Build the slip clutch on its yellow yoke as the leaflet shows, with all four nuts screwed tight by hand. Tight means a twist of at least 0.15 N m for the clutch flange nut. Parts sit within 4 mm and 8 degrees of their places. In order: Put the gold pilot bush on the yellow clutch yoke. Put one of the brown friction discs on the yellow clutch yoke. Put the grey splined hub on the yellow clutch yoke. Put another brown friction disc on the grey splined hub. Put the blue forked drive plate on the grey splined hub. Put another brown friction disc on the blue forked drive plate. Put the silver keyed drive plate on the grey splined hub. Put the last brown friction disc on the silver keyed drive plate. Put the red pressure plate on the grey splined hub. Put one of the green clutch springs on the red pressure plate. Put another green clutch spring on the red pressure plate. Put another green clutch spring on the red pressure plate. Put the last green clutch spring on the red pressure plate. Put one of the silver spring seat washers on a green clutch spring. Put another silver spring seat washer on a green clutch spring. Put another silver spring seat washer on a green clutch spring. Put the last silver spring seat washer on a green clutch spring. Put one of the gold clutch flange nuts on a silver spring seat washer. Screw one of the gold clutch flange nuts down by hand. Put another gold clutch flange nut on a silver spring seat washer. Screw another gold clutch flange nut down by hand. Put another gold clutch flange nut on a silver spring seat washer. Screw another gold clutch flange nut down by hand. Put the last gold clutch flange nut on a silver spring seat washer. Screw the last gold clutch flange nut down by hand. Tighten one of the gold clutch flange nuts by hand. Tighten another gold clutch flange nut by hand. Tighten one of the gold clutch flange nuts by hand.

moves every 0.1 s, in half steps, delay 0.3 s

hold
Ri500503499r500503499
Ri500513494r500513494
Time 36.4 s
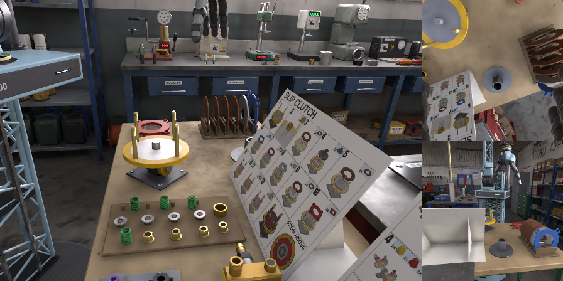C524 R496516481500600500528500596152t500408676i530590678m500590678r470590678e400393444

Ri500520490r500520490
Ri500528482r500528482
Ri500522485r500522485
Ri500515489r500515489
Ri500508494r500508494
hold
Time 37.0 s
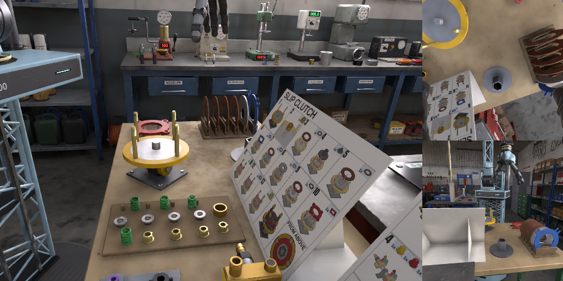C524 R496516481500600500528500596152t500407676i530613666m500590678r470613666e400393444

hold
R498502488t500504500m500497500
R497506470500498500500t500507500m500493500
R494512439500496500500t500510500m500490500
R491518407500494500500t500511500m500489500
R488522384500494500500t500510499m500490499
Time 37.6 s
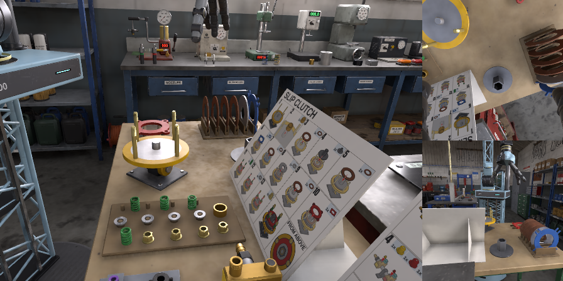C524 R496516479500600500528500596152t500409676i530623658m500588678r470623658e400393444

R487524372500492500500t500508499m500490499
R486526371500492500500t500506499m500490499
R486528371500492500500t500506500m500495500
R487532372498492501500t500507500m500496500
R487538372498492501500t500499501i500501499m500494501r500501499
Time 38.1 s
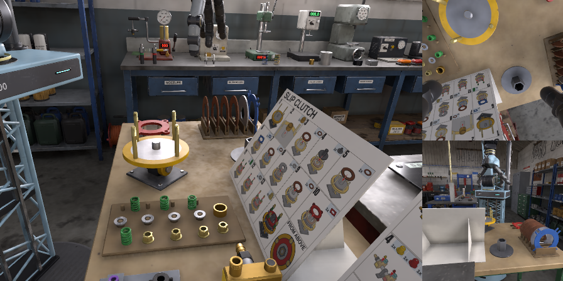C524 R494521453500600501522499598124t500424676i530623658m500571678r470623658e396391438

R489544374498492501500t500506502i500499501m500482501r500499501
R487546374498492501500t500499500i500501498m500499500r500501498
R488544378500492500500t500504499
R488542384500492500500t500503499i500503497r500503497
R492534404498494499500
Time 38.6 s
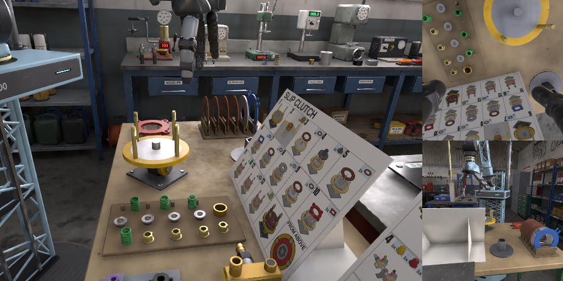C524 R490531420500600501514500599106t500429677i530623659m500558679r470623659e397392428

R492524433498496499500
R495512464
Ri500505496r500505496
hold
Ri500503497r500503497
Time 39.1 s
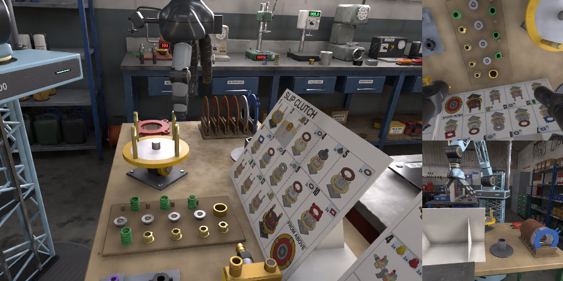C524 R487540396500600501509499600109t500432676i530622660m500565678r470622660e401396417

hold
Ri500499500r500499500 B495500500
B484500500
B469500500
Ri500501500r500501500 B455500499
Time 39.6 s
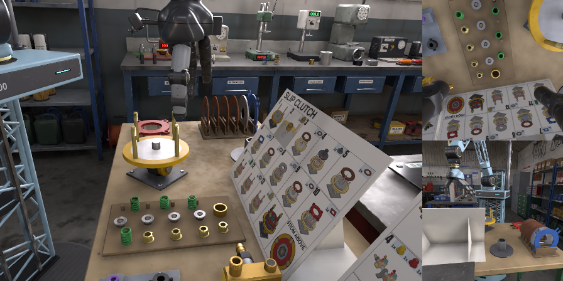C524 R487540395500600500509500600109t500432676i530625656m500565678r470625656e401396417

Ri500500501r500500501 B445500499
R498500501i500500501r500500501 B441500499
B443500499
B450500499
B461500499
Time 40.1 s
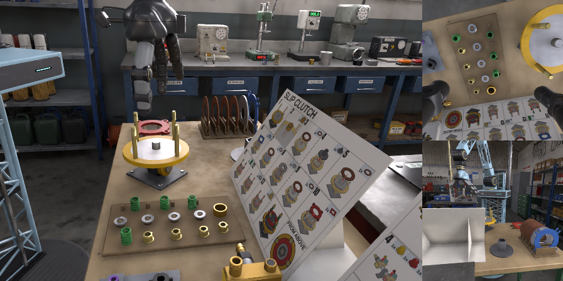C524 R468540400500600500509500600109t500432676i530625656m500565678r470625656e385396422

Ri500501499r500501499 B475500500
hold
hold
Ri500502498r500502498
hold
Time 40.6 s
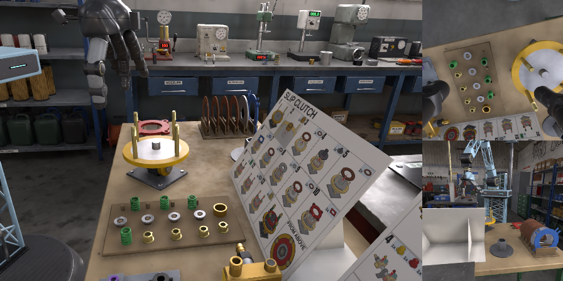C524 R448540406501600500509500600109t500432676i530623658m500565678r470623658e363396428

hold
hold
R516510497500496500500t500501500i500502498m500498500r500502498
R534522496500490500500t500505500m500495500
R564544491500480500500t500508500m500492500
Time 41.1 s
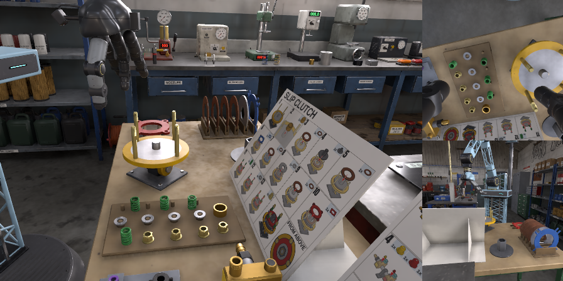C524 R448540406500600500509500600109t500432676i530623659m500565678r470623659e362396428

R588558486500474500500t500511500m500490500
R602568484500470500500t500509500m500489500
R606574485499468498500t500507500m500488500
R607578487499466498500t500505500m500488500
R606582485499466498500t500506500m500488500
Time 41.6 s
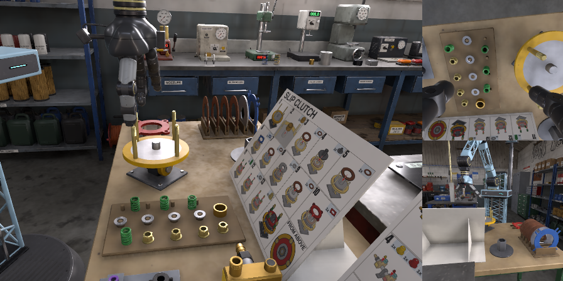C524 R463550403499600500494500600092t500440676i530622659m500556678r470622659e374403422

R604586483499466496500t500507500m500495500
R600588485499466496500t500509500m500495500
R597588488499468496500t500510500
R590588487499470496500t500502500i500502498m500495500r500502498
R572586491499476496500t500508499i500499500m500483497r500499500
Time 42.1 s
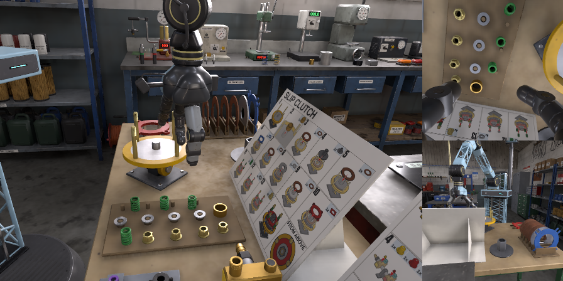C524 R490571399499600500465499594070t500449676i530622659m500542678r470622659e399426411

R552578493499482498500t500502500i500503497m500499500r500503497
R528558496t500503499m500499500
R512538498499496496500t500502500i500505496m500508501r500505496
R502516499i500505496m500505501r500505496
Ri500505496r500505496
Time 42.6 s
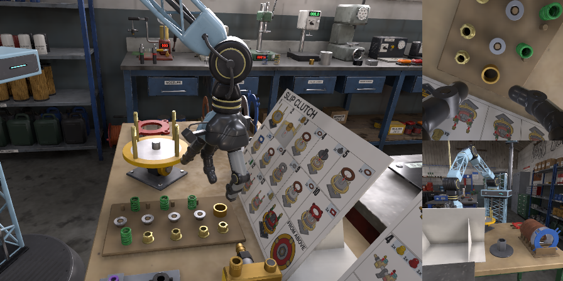C524 R508593397498600500445499584052t500457676i530619662m500532677r470619662e416452405

Ri500502498r500502498
hold
R500500500t500501500m500498500
R500508500t500505500m500495500
R498518501
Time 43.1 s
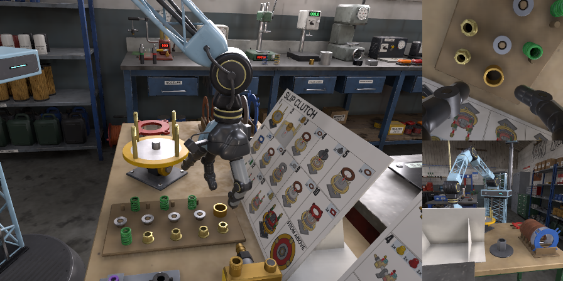C524 R509596397500600500444500583056t500459676i530624657m500539678r470624657e418456405

R496528499t500505500m500495500
R496536499502500499500t500505500m500495500
R498540501t500505500m500495500
R500536500t500505500m500495500
R499526502t500505500m500495500
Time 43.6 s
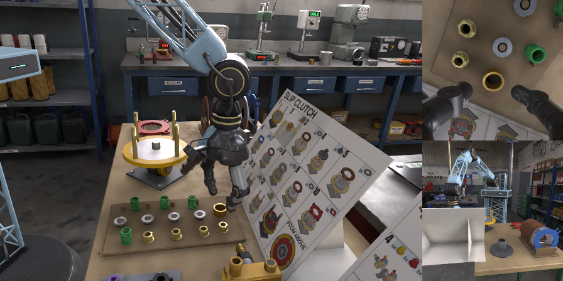C524 R508600397500600500444500583047t500463676i530624657m500533678r470625657e418457405

R498516501t500505500m500495500
Rt500505500m500495500
R500502500t500505500m500495500
Rt500505500m500494500
Rt500502499m500495498
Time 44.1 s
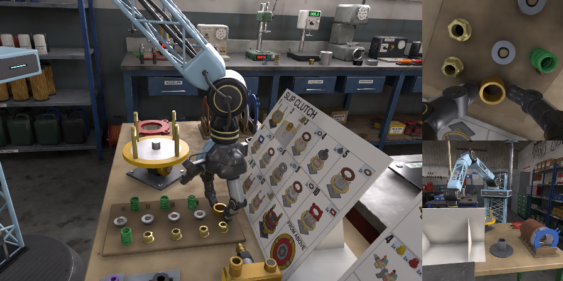C524 R508607397500600500444500583033t500470676i530624657m500526678r470625657e420462404

R500500500t500506498i500495504m500489496r500495504
R500492500t500510496i500493506m500483493r500493506
R500476500t500511496i500493506m500482493r500493506
R500450500t500512496i500492506r500492506
R498428501i500492506m500483494r500492506e483452512
R498416501t500511497i500492506r500492506
R499410502i500492505r500492505
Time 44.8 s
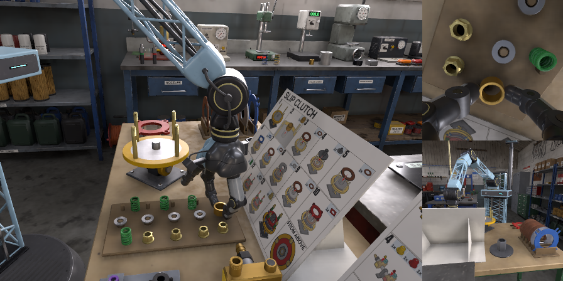C524 R508606397500600500444500583027t500472675i530619662m500523678r470619662e420461404

R492410507501504502500i500492505r500492505
R482408516501506502500i500493504r500492505
R467404531500512500500i500492504r500492504
R455404545500516500500
R445412554501518502500i500494503r500496502
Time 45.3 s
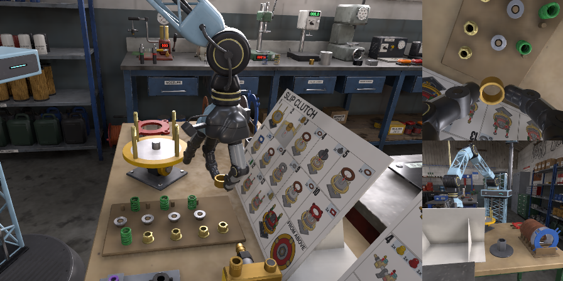C524 R507585397501600500445500584027t500473675i530607670m500523678r470607670e413447406

R437426563501518502500i500494502r500495502
R430448573501520502500
R420466581501520502500
R415482586501520504500
R414492589501518504500
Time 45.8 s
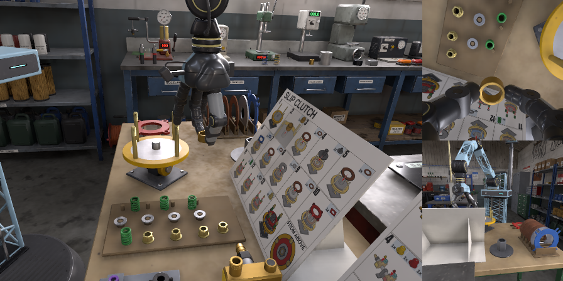C524 R496562409501600500457500590027t500473675i530597675m500523678r470598675e400426415

R413496587501518502500
R417498584501518502500
R429510569501516502500
R449526553501512502500
R473544529
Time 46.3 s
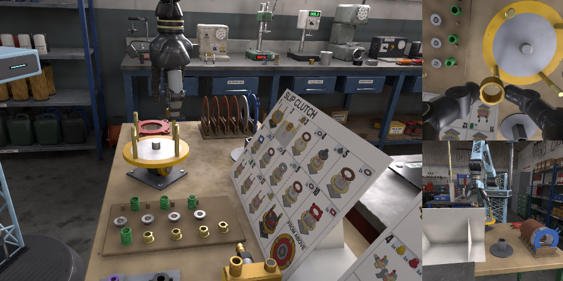C524 R474557431501600500474500596027t500473675i530594676m500523678r470595676e388410428

R489556512
R497560503
R500556500
R500542500
R498528501
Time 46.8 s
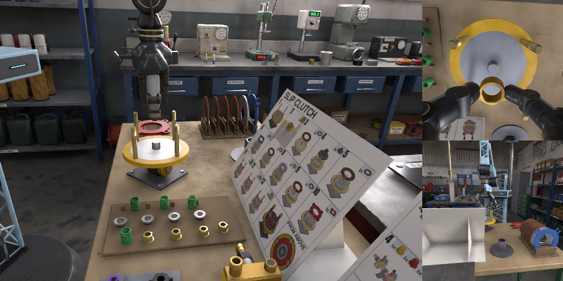C524 R463565443500600500482500598027t500473675i530594676m500523678r470595676e387408435

R500512500
hold
hold
R500504500
R500510500
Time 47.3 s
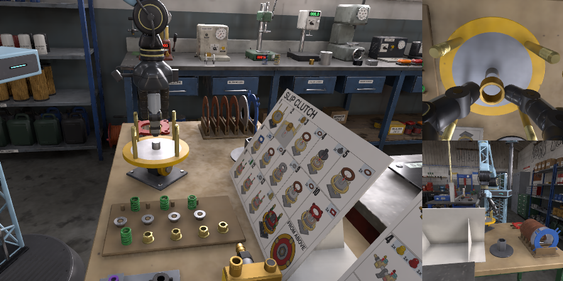C524 R463575443500600500482500598027t500473675i530594676m500523678r470595676e393413434

R500518500
R498524501
R498526501e517514507
R500524500
R500524500
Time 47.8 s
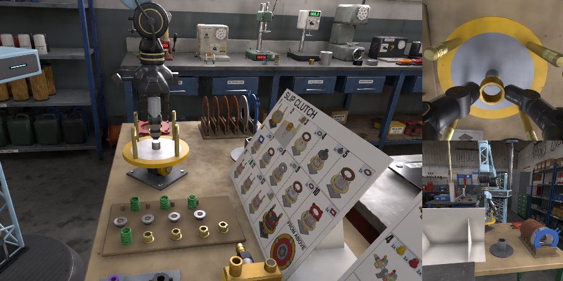C524 R463578443500600500482500598027t500473675i530594676m500523678r470595676e395414434

R500522500
R500520500
R500518500
R500514500
R500510500
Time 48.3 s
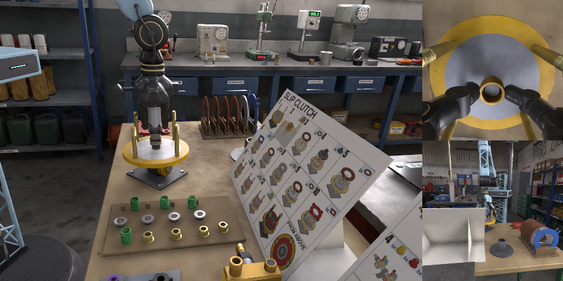C524 R463584443500600500482500598027t500473675i530594676m500523678r470595676e399418435

hold
hold
hold
hold
R500496500t500509497m500487496
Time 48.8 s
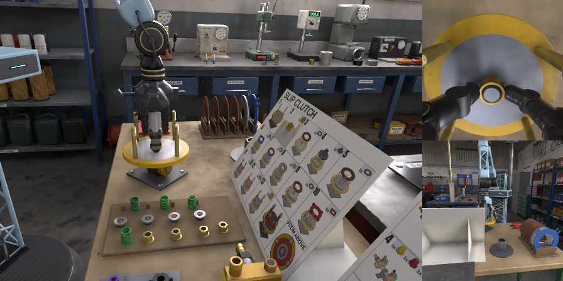C524 R463587443500600500482500598027t500473675i530594676m500523678r470595676e401420435

R500494500t500503499m500496499
R500484500t500499500m500501500
R500472500
R498450501t500499500
R498430501t500499500m500500499
R500408500501500498500t500497500i500504498m500503500r500504498
R501400504t500492500i500512494m500508500r500512494
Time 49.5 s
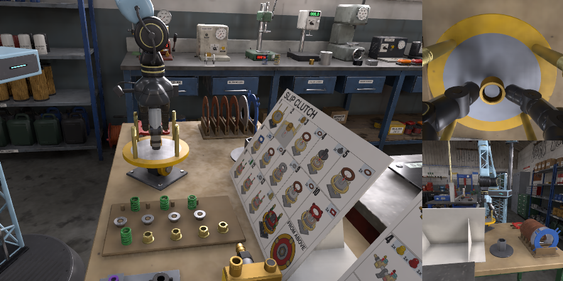C524 R463584443500600500482500598031t500471675i530594676m500526678r470595676e399418435

R507410523501502496500t500489500i500516491m500511500r500520489
R518430547501500496500t500488500i500521488m500512500r500520488
R529458577502500493500t500488500i500515491m500512500r500516489
R540480597502500493500t500488500i500511493m500512500r500511491
R544496610502500493500t500487500i500507494m500512500
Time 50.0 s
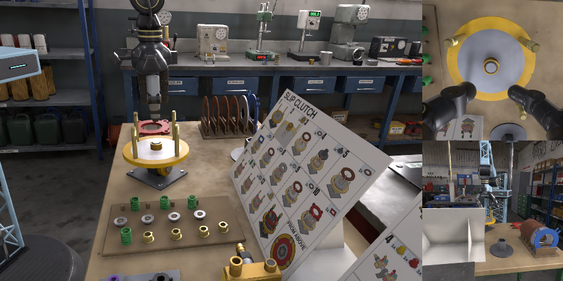C524 R463562445503600501482500598043t500465676i530604671m500532678r470605671e384406436

R545502616500500494500t500487500i500505495m500512500r500504496
R545504616500500494500t500487500i500503497m500512500e533518561
R543508615502500493500t500487500i500505496m500512500e533522561
R543512615502500493500t500487500i500505496m500512500r500501499e532524559
R543516615502500493500t500487500i500505496m500512500e533528561
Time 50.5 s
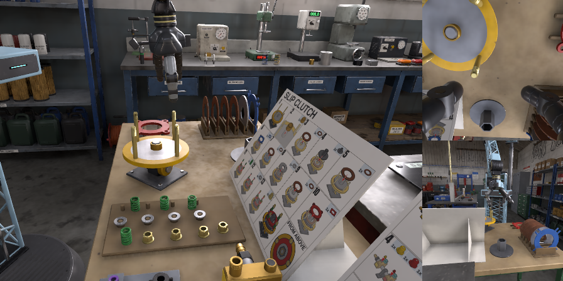C524 R473556469509600502483500598077t500448676i530621661m500549678r470623658e387407446

R545516614502500491500t500487500i500501499m500512500
R544516612502500491500t500487500m500512500
R544516612502498491500t500489500m500512500
R543518608502498491500t500489500m500512500
R536526593502500493500t500489500m500511500
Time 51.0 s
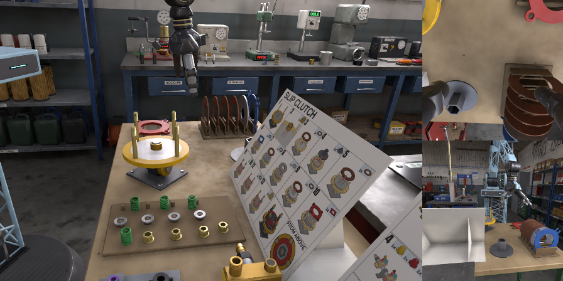C524 R485559499514599502483500599113t500430676i530624657m500567678r470624657e396414463

R528530573503500495500m500509500
R517530543503500495500
R508524519t500496500
R501512504
hold
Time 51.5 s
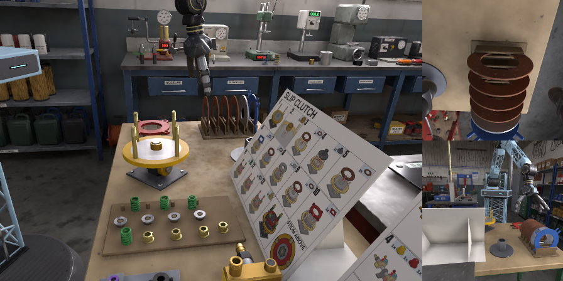C524 R495565525519598503483500598148t500414676i530624657m500585678r470625657e404424478

hold
hold
hold
hold
hold
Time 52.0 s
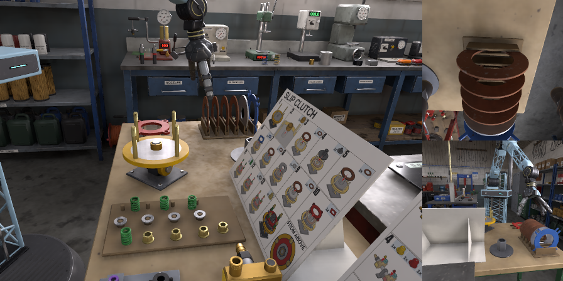C524 R497568528520598504483500598152t500410676i530624657m500587678r470625657e405426480

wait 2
R499510498
R502526499
R504548499
R504566501498498501500
R502576501
R499576502
R498566501
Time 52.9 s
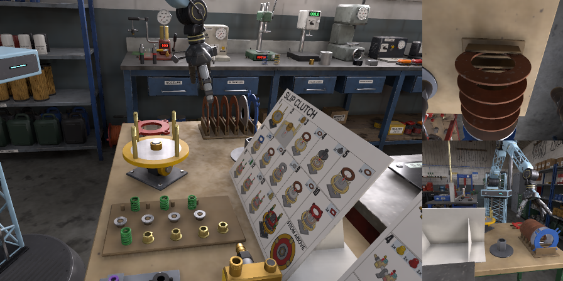C524 R497573527520598504483500598152t500410676i530624657m500587678r470625657e408429481

R499552498
R499534498
R500520500
R500508500
hold
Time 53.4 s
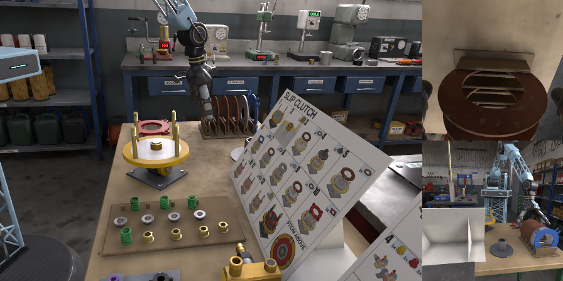C524 R497591528520598503482501598152t500410676i530624657m500587678r470625657e415439485

hold
hold
Rt500496497i500502498m500497500r500502499
Rm500496501
Rm500496501
Rt500500499m500495501
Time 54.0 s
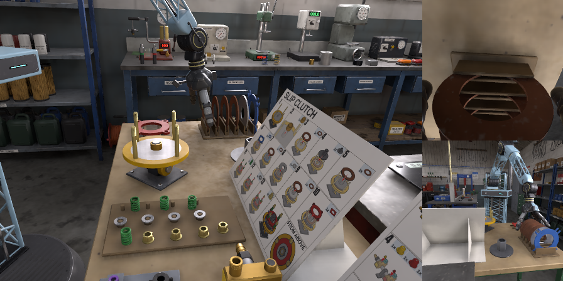C524 R497594528520598503482500598152t500410676i530624657m500587678r470625657e415441486

Rt500503500
Rt500503501m500496500
Rt500504501m500496500
Rt500504501m500496500
Rm500496500
Rt500504501m500496500
